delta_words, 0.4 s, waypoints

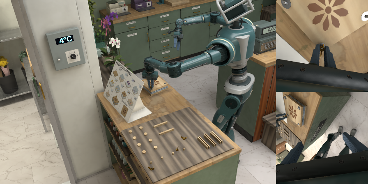R 239 965 2149, -18 82 -55, 30 57 76, 110. L 3 1093 1778, 0 100 0, 94 0 -35, 13. Base. Camera 2034, -5 54 84, 100 9 0

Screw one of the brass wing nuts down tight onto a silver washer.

R right 0 L down 3 away 1 tipaway 0 close 12
